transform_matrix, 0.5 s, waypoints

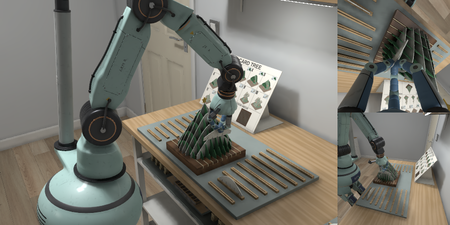R 401 -37 171, 1 24 -97, 2 97 24, 0, tips 0 -8 147, 5 5 145, -6 5 145. Base. Camera -313 -957 797, 43 79 -43, 86 -50 -5
matrix: -1.000 0.023 0.011 0.401 0.025 0.970 0.242 -0.037 -0.006 0.242 -0.970 0.171; gripper: 0.000; thumb: 0.000 -0.008 0.147; index: 0.005 0.005 0.145; middle: -0.006 0.005 0.145
base: 0.000 0.000 0.000

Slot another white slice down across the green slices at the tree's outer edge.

matrix: -1.000 -0.003 0.005 0.401 -0.001 0.970 0.242 -0.036 -0.006 0.242 -0.970 0.160; thumb: 0.000 0.002 0.142; index: -0.003 -0.002 0.140; middle: 0.002 -0.001 0.140
